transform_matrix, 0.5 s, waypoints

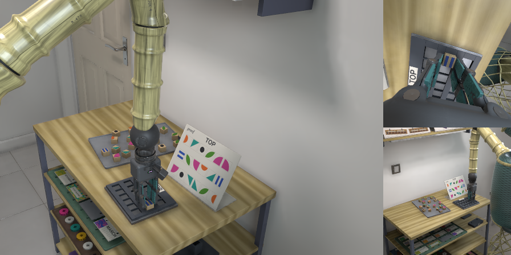R 442 -480 48, 1 0 -100, -83 56 -1, 30. Base. Camera -412 -933 825, 83 30 -47, 36 -93 4
matrix: -0.565 -0.825 0.007 0.442 -0.825 0.565 -0.004 -0.480 0.000 -0.008 -1.000 0.048; gripper: 0.030
base: 0.000 0.000 0.000

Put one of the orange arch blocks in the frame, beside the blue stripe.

matrix: -0.319 -0.948 0.013 0.464 -0.948 0.319 -0.007 -0.460 0.003 -0.015 -1.000 0.078; gripper: 0.034
